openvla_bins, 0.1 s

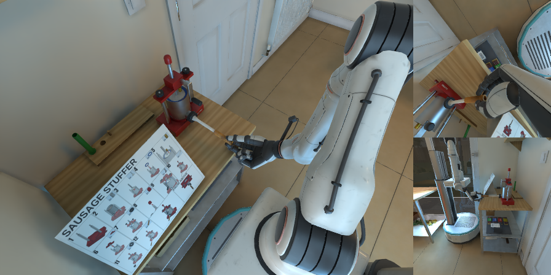R 98 13 904, -93 -27 24, 8 48 87, 11, tips 21 51 175, 33 83 177, 9 85 177, -14 61 79, -31 60 72. Base. Camera 1614, -5 -51 -86

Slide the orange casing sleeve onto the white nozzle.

127 127 129 128 128 128 0 128 128 128 128 128 128 128 128 128 128 128 128 128 128 128 128 128 128
